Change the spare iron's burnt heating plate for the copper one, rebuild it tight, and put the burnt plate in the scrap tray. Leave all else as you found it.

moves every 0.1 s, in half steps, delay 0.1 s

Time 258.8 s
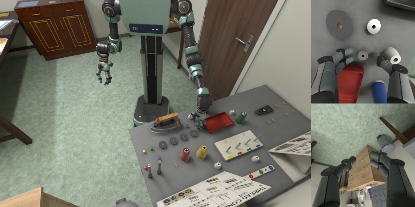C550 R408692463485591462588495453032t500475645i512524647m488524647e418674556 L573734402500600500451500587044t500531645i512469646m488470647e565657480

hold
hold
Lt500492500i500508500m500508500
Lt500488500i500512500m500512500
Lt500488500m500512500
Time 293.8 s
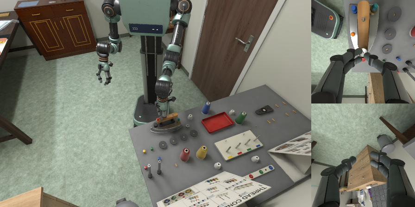C550 R408692463485591462588495453032t500475645i512524647m488524647e418674557 L511700396500600501532501405002t500510645i512491647m488490647e527651473

hold
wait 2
L499500503
L499504503
L501504502
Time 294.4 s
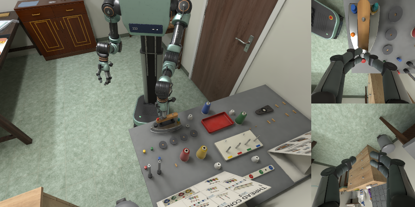C550 R408692463485591462588495453032t500475645i512524647m488524647e418674556 L511701396500600501533501405002t500510645i512491647m488490647e527652473

L501504502
L501504502
L501498502
hold
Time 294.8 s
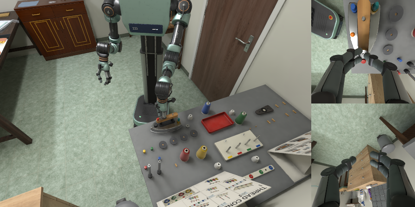C550 R408691463485591462588495453032t500475645i512524647m488524647e418674556 L511702396500600501533500405002t500510645i512491647m488490647e527652473

Lt500501500
hold
hold
hold
L501498502500454500500
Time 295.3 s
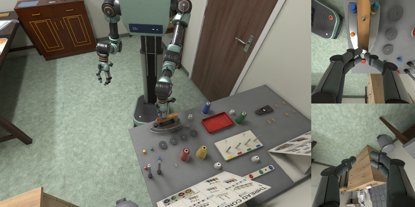C550 R408692463485591462588495453032t500475645i512524647m488524647e418674556 L511702396500600501532501405003t500511645i512491647m488490647e527652473

L501498502500408500500i500500499
L501498502499392498500
L501498502499392498500
L501498502500392500500
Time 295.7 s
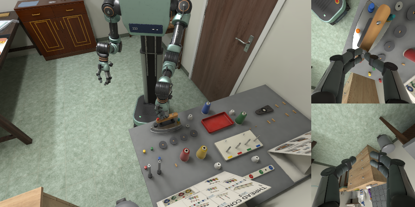C550 R408692463485591462588495453032t500475645i512524647m488524647e418674556 L511702396500600501576500435003t500511645i512491646m488490647e527652473

L502498503500390500500i500500501
L502498503500392500500
L501498502500390500500
L501498502499392498500
